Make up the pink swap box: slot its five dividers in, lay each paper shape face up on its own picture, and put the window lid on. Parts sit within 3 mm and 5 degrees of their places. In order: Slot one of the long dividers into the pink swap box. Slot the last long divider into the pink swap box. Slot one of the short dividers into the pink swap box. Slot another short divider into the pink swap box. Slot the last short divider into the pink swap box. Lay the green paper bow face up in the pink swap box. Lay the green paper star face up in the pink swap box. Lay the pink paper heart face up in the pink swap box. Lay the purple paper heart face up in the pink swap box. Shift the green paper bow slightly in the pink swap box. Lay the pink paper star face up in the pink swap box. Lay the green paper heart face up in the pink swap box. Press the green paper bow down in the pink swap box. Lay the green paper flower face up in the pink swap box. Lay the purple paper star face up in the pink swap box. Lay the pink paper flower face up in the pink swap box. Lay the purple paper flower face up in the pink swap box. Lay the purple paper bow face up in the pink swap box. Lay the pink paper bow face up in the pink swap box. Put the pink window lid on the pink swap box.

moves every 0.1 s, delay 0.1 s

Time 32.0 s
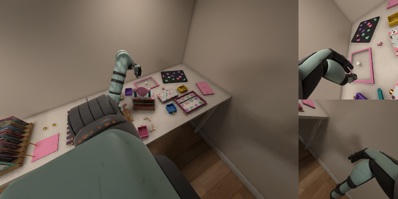C549 R605598241500600500582500557081t513490603i518589604m503590605e606568156 L471606400500600500455500411012t513473604i517448605m503448605e442605324 E555547

L446499493500514501500e475493490
L446499493500514501500e478492492
L446499493500514500500e478489494
L446499493500515500500e478486496
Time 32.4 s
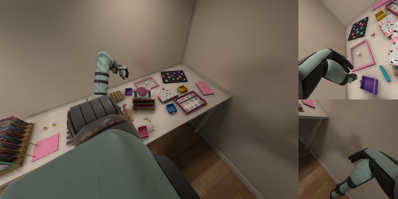C549 R605598241500600500582500557081t513490603i518589604m503590605e606568156 L447606397500600500436500423012t513473604i517448605m503448605e430601320 E555547

L446498492500515501500e479483499
L446498492500514501500e480480501
L448499493500514501500e482478503
L454504494500512501500e487481505
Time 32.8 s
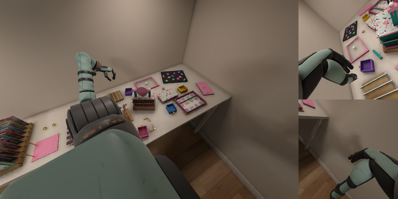C549 R605598241500600500582500557081t513490603i518589604m503590605e606568156 L423607394501600500420501439012t513473604i517448605m503448605e420594319 E555547

L462513495500510501500e493486506
L473526496500507501500e501496505
L484537497500504502500e508505504
L493544498500502502500
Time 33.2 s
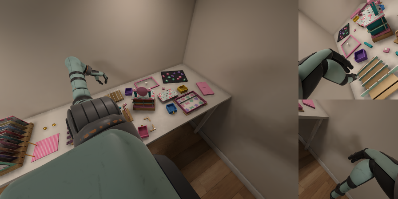C549 R605598241500600500582500557081t513490603i518589604m503590605e606568157 L408618393501600501413501452012t513473604i517448605m503448605e418589322 E555547

L499546498
L501546499
L500541499
L500529498
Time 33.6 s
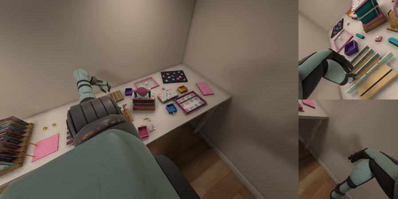C549 R605598241500600500582500557081t513490603i518589604m503590605e606568156 L407639393500600500412500452012t513473604i517448605m503448605e422592323 E555547

L500516498
L500506499500500500500
hold
hold
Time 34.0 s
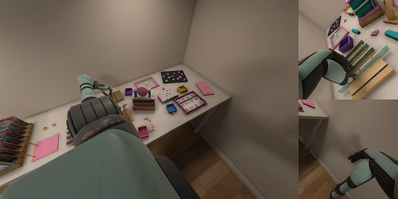C549 R605598241500600500582500557081t513490603i518589604m503590605e606568156 L407644392500600500412500452012t513473604i517448605m503448605e423592323 E555547

hold
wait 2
L501497498
hold
L500498499
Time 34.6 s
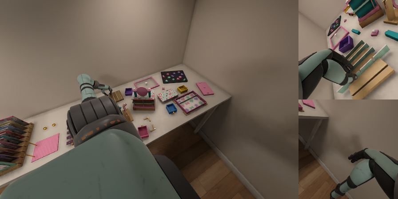C549 R605598241500600500582500557081t513490603i518589604m503590605e606568156 L407643392500600500412500452012t513473604i517448605m503448605e423593323 E555547

hold
hold
L500499499
L501502499
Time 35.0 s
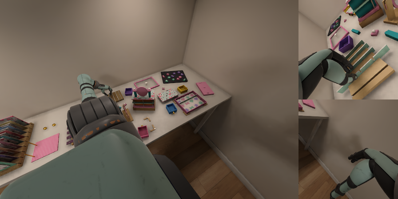C549 R605598241500600500582500557081t513490603i518589604m503590605e606568156 L407644392500600500412500452012t513473604i517448605m503448605e423593323 E555547

L501506499
L501510499
L500510499
L500507499
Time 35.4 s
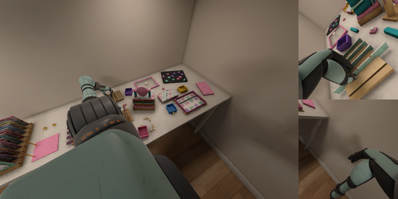C549 R605598241500600500582500557081t513490603i518589604m503590605e606568157 L408648393500600500412500452012t513473604i517448605m503448605e424592324 E555547

L501503499
Lm500499500
hold
Lt500497500i500503500m500502501
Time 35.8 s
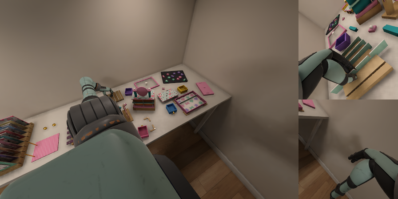C549 R605598241500600500582500557081t513490603i518589604m503590605e606568157 L408649393500600500412500452012t513473604i517448605m503449605e424592325 E555547

Lt500495500i500505500m500504501
hold
Lt499496500i500505500m500506500
Lt499496500i500505500m500506500
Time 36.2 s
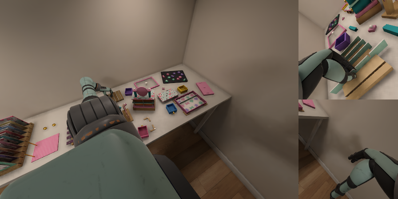C549 R605598241500600500582500557081t513490603i518589604m503590605e606568156 L408650393500600500412500452004t513469604i517452605m503453606e424592324 E555547

Lt500496500i500505500
Lt500497499i500502499m500501499
Lt501492497i500504498m501502498
Lt502487495i499506497m501504497
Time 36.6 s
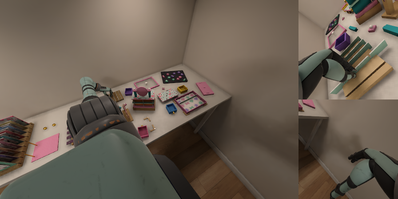C549 R605598241500600500582500557081t513490603i518589604m503590605e606568157 L408650393500600500412500452000t513467605i518456605m503455606e424592325 E555547

Lt502487495i499507497
L500497499t501487495i499508497m500506497
L500493499
L500487499
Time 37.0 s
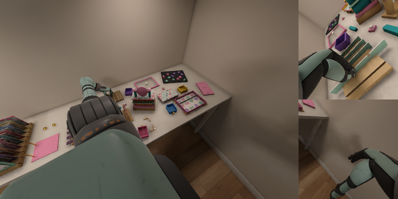C549 R605598241500600500582500557081t513490603i518589604m503590605e606568156 L408649393500600500412500452000t513466604i517456605m504456605e424592325 E555547

L500480499
L500476499
L499479498
L500486498
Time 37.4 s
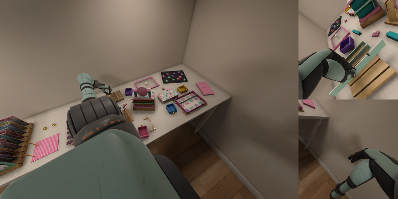C549 R605598241500600500582500557081t513490603i518589604m503590605e606568157 L408641393500600500412500452000t513466604i517456605m503456605e423593323 E555547

L500493499
L500497499
hold
hold
L500490499
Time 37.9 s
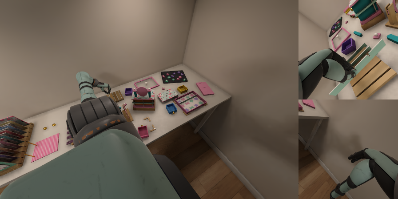C549 R605598241500600500582500557081t513490603i518589604m503590605e606568156 L408639393500600500412500452000t513466604i517456605m503456605e423593322 E555547

L500480499
L500467498e497498500
L500457498
L502452499500499500500
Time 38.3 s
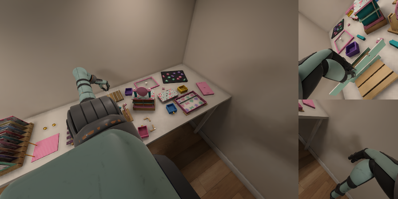C549 R605598241500600500582500557081t513490603i518589604m503590605e606568156 L408628393500600500412500452000t513466604i517456605m503456605e422592322 E555547

L506452500
L515458501500497500500
L525466502500493500500
L537480503500491499500e507512496
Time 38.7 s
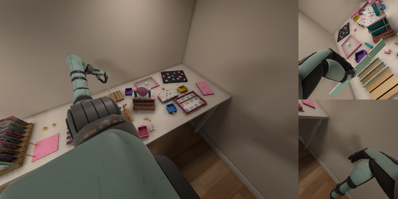C549 R605598241500600500582500557081t513490603i518589604m503590605e607568157 L414608394499600500415499447000t513466604i517456605m503456605e417589320 E555547

L546491504500489499500e515520497
L551497504500487499500e518521497
L552499504500487499500e520519499
L552499505501487499500e521517501
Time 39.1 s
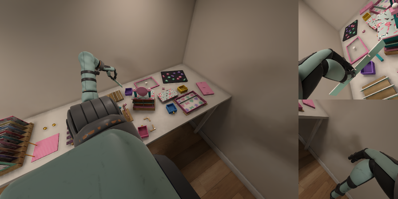C549 R605598241500600500582500557081t513490603i518589604m503590605e606568157 L433606395499600500425499434000t513466604i517456605m503456605e422596319 E555547

L553499505501487499500e522515503
L553498505500487499500e523512506
L552498505500487500500e524510508
L552498504500487500500e526508508
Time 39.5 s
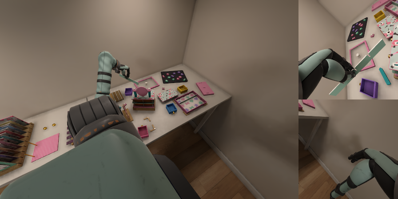C549 R605598241500600500582500557081t513490603i518589604m503590605e606568157 L456606398499600500440499420000t513466604i517456605m503456605e432602321 E555547

L552498504501487499500e528506509
L552498504501487499500e530505510
L552498503500487500500e532504512
L551498500501487500500e533503510
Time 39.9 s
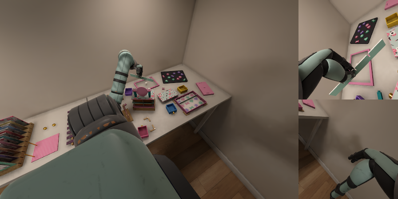C549 R605598241500600500582500557081t513490603i518589604m503590605e606568157 L480607400499600500458500409000t513466604i517456605m503456605e444605325 E555547

L550498495501487499500e535504505
L549498489501487499500e537506501
L549498484502487499500
L548498480502488500500
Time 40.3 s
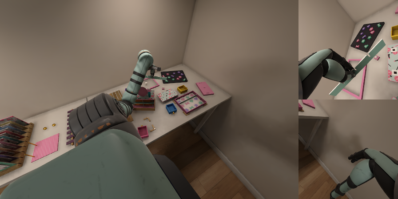C549 R605598241500600500582500557081t513490603i518589604m503590605e606568156 L503606398499600501477501403000t513466604i517456605m503456605e460607328 E555547

L548498478502488500500
L548499477502487500500
L548498477502487500500
L548498478502487500500
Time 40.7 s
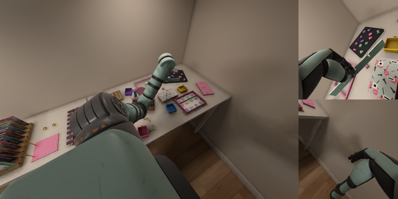C549 R604598241500600500582500557081t513490603i518589604m503590605e606568156 L524606388498600504497504400000t513466604i517456605m503456605e479609324 E555547

L548499478502487500500e543493488
L548499478502487500500e542490487
L547499478502487500500e543487485
L548498478502487500500e543484485
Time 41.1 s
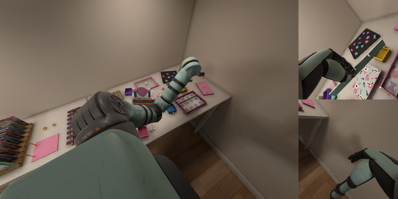C549 R604598241500600500582500557081t513490603i518589604m503590605e606568156 L546606379497600507517507402000t513466604i517456605m503456605e499607318 E555547

L547499478502487501500e541480486
L541504481501489501500
L535510484501491500500
L525522488501493499500
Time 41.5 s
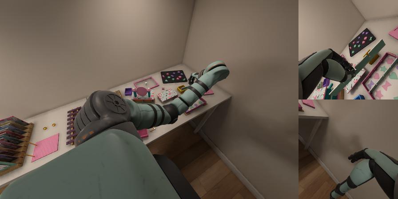C549 R604598241500600500582500557081t513490603i518589604m503590605e605568157 L566608370493599508535510407000t513466604i517456605m503456605e516599311 E555547

L515534492501495499500
L506542496
L501545499
L499544501e491505506
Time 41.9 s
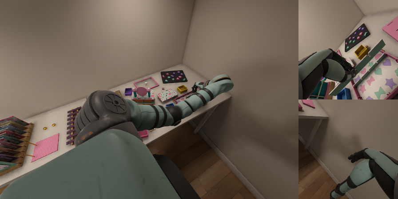C549 R604598241500600500582500557081t513490603i518589604m503590605e605568157 L572624367493599509541511409000t513466604i517456605m503456605e519597309 E555547

L498540501e493502507
L498529500e497501504
L498517499
L499507499
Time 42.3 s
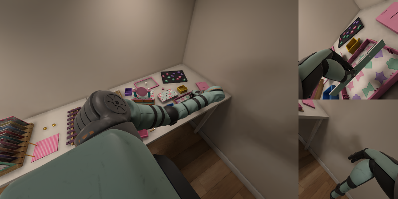C549 R604598241500600500582500557081t513490603i518589604m503590605e605568156 L572640367493599509541511409000t513466604i517456605m503456605e516599310 E555547

L499501500
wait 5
L498499500
hold
hold
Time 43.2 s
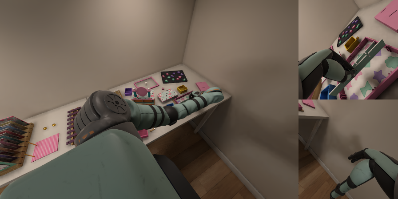C549 R604598241500600500582500557081t513490603i518589604m503590605e605568156 L572642368493599509541511409000t513466604i517456605m503456605e516599310 E555547

hold
L498500500
L498502499
L498503499
L498504499500501500500
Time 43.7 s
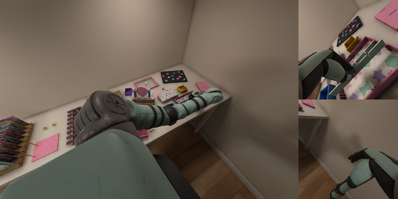C549 R604598241500600500582500557081t513490603i518589604m503590605e605568156 L572643367493599509541511409000t513466604i517456605m503456605e516600310 E555547

L499503500
L500501501
L500500501501500500500
L499502500501500498500
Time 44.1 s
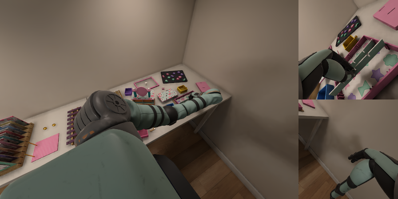C549 R604598241500600500582500557081t513490603i518589604m503590605e605568156 L572645368493599509540511409000t513466604i517456605m503456605e516599310 E555547

L498503499501500497500
L498503499501500498500
L498503499501500498500
L498504499m500504498
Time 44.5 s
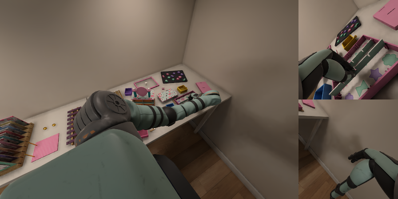C549 R604598241500600500582500557081t513490603i518589604m503590605e605568156 L572647367497599511540511409000t513466604i517456605m503456605e514601310 E555547

L499505500
L498505500
L498504500
L499503500
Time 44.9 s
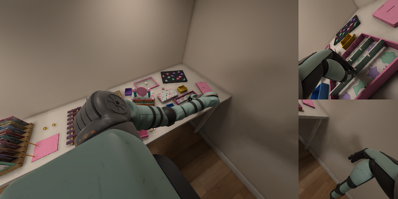C549 R604598241500600500582500557081t513490603i518589604m503590605e605568156 L572649367497599511540511409000t513466604i517456605m503456605e514601310 E555547

L498503499
hold
L499500500
hold
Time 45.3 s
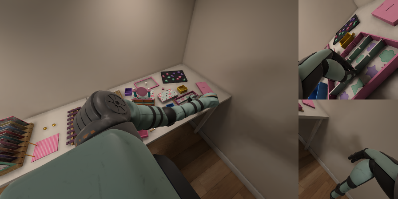C549 R604598241500600500582500557081t513490603i518589604m503590605e605568156 L572651367497599511540511409000t513466604i517456605m503456605e514601310 E555547

hold
Lt500491497i500506498m500503499
Lt500497499i500502499m500501500
Lt500501500i500499500m500499500
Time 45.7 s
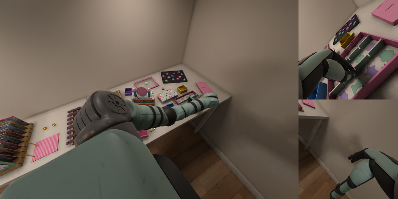C549 R604598241500600500582500557081t513490603i518589604m503590605e605568157 L572651368497599511540511409000t512468604i517454605m503455606e514601310 E555547

Lt500501500i500499500
Lt500502500i500498500m500498500
Lt500502500i500498500m500497500
Lt500506500i500494500m500493500
Lt500505500
Lt500503500
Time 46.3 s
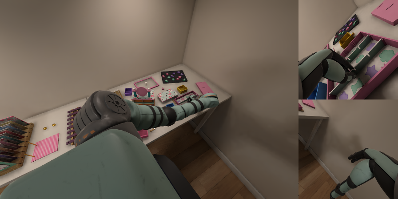C549 R604598241500600500582500557081t513490603i518589604m503590605e605568156 L572651367497599511540511409006t512470604i517452605m503452606e514601310 E555547

Li501498500m501499500
L498497500
L498490500
L499480500499500499500
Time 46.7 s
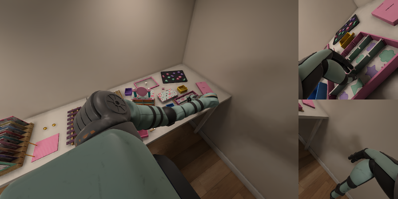C549 R604598241500600500582500557081t513490603i518589604m503590605e605568156 L572651368497599511540511409012t512473604i518448605m503448606e514601310 E555547

L499467499498500499500
L499456499497500499500
L498451500497500499500e506494501
L498450501497500499500e509491503
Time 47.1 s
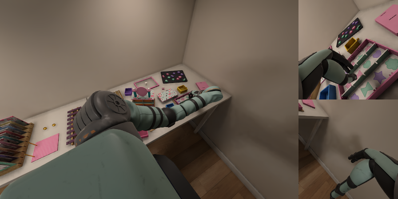C549 R604598241500600500582500557081t513490603i518589604m503590605e605568156 L572634367499600508540507409013t512473604i518448605m504448606e515601309 E555547

L497450502496500499500
L493451503496501499500
L484457507497504499500
L474467511498507499500
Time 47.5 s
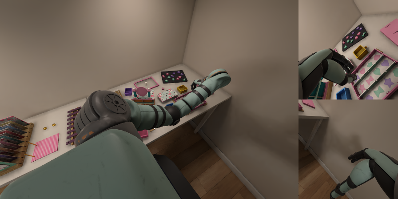C549 R604598241500600500582500557081t513490603i518589604m503590605e605568156 L571615368501600502540502408013t512473604i518448605m504448606e518597309 E555547

L463480516499510500500
L455492519500512501500e468517516
L451498521500513501500e460518519
L449499522500514500500e458516518
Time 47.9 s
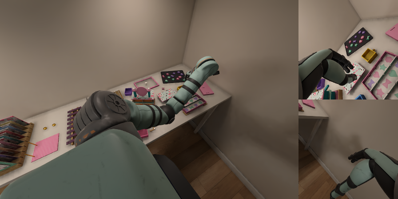C549 R604598241500600500582500557081t513490603i518589604m503590605e605568156 L553606376502600500523500403013t512473604i518448605m504448606e506604316 E555547

L449499522500514500500e457513517
L449499522500514501500e456509517
L449499521500514501500e454505516
L449499521500513500500e453502515
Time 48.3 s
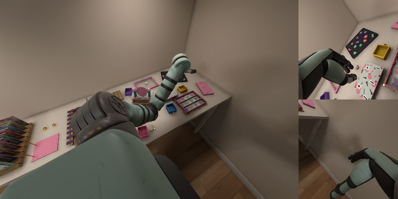C549 R604598241500600500582500557081t513490603i518589604m503590605e606568156 L534606384501600500504500400013t512473604i518448605m504448606e491608321 E555547

L449499521500513500500
L449499521500514500500
L450498520500514500500
L449498518500514500500
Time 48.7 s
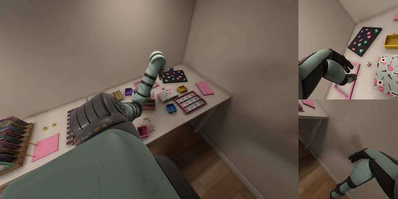C549 R604598241500600500582500557081t513490603i518589604m503590605e606568156 L511606394501600500482500402013t512473604i518448605m504448606e470608326 E555547

L448498514500514500500
L447499508500514501500
L447499501501514501500
L446498497501514500500
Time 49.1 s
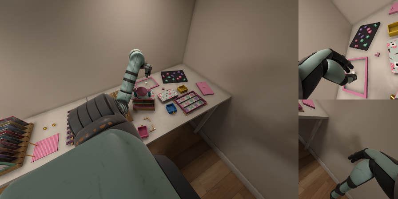C549 R604598241500600500582500557081t513490603i518589604m503590605e606568156 L489606400501600499461500408013t512473604i518448605m504448606e452606327 E555547

L446498494500514500500
L446498493500514501500e472494491
L446499493500514501500e476493492
L446499493500514501500e475490493
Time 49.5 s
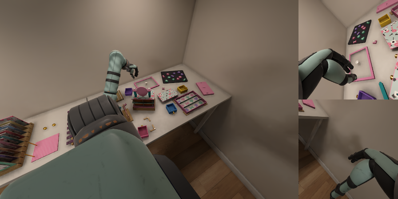C549 R605598241500600500582500557081t513490603i518589604m503590605e606568156 L465606399501600500442501419013t512473604i518448605m504448606e437603323 E555547

L446499493500514501500e475488495
L445499493500514501500e477486497
L446498492500514501500e478483498
L447499492500513501500e480481500
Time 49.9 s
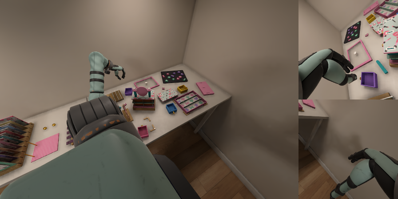C549 R605598241500600500582500557081t513490603i518589604m503590605e606568156 L440606396501600500425501433013t512473604i518448605m504448606e426598320 E555547

L452504493500512501500e485483502
L461511494500510501500e491488503
L472524496500507501500e500498502
L483536497500504501500e508507502
